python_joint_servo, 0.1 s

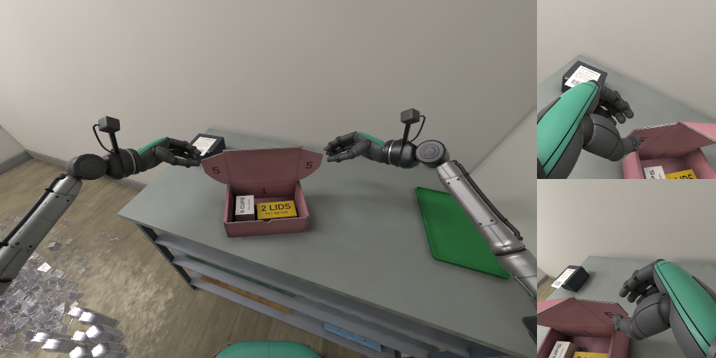R joints 25 43 -14 99 82 -50 35, 563 -174 195, 5 86 -50, 100 -7 -1, 26, tips 15 26 125, 21 67 126, 4 67 125, -13 67 122, -27 70 109. L joints 13 46 -5 108 76 -46 44, 539 205 197, 17 -85 -50, -98 -20 1, 26, tips 15 -26 124, 21 -67 126, 4 -67 125, -13 -68 122, -28 -70 109. Torso joints 295. Base. Head 0 40. Camera 116 0 534, 71 0 -70, 1 -100 0
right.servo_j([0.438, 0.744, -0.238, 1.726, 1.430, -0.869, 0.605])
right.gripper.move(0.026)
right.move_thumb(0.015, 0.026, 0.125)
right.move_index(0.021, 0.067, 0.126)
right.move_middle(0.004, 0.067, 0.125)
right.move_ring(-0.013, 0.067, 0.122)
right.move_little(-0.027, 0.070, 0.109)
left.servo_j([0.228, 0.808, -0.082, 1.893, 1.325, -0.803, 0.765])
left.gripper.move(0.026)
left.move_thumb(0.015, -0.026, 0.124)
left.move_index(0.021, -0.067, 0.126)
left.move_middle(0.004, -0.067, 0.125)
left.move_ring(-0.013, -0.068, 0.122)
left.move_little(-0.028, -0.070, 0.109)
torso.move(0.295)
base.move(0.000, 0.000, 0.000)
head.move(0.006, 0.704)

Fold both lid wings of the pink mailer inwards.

right.servo_j([0.469, 0.691, -0.295, 1.702, 1.386, -0.852, 0.604])
right.gripper.move(0.023)
right.move_thumb(0.015, 0.030, 0.124)
right.move_index(0.021, 0.064, 0.125)
right.move_middle(0.004, 0.066, 0.125)
right.move_ring(-0.013, 0.065, 0.122)
right.move_little(-0.027, 0.067, 0.109)
left.servo_j([0.210, 0.776, -0.123, 1.933, 1.201, -0.762, 0.857])
left.gripper.move(0.024)
left.move_thumb(0.015, -0.028, 0.124)
left.move_index(0.021, -0.065, 0.125)
left.move_ring(-0.013, -0.066, 0.122)
left.move_little(-0.028, -0.069, 0.109)
head.move(0.009, 0.704)
